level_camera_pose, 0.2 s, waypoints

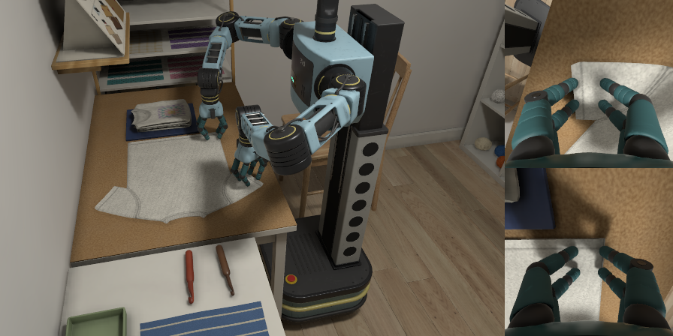R -147 837 1321, 0 100 0, 98 0 22, 28, tips 19 -22 131, 19 22 131, -19 22 131, -19 -22 131. L -11 836 1061, 0 100 1, -72 0 -70, 29, tips 19 23 131, 19 -23 131, -19 -23 131, -19 23 131. Base. Camera 1640, 0 60 80, 100 0 0
R463709580500600500598500522028t500500500i500500500m500500500r500500500 L497709515500600501428500430029t500500500i500500500m500500500r500500500 B500500500

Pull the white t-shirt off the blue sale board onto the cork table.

R463711580500600500598500522028m500501500 L497711515500600501428500430030t500500501 B501500500
